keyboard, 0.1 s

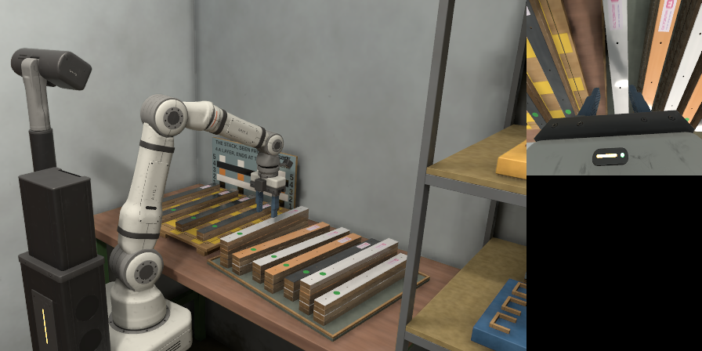R 25 564 1426, -1 100 0, 74 1 -67, 52. Base. Camera 694, 1 30 95, 100 -2 0

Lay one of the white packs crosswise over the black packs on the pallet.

> d1 f2 s2
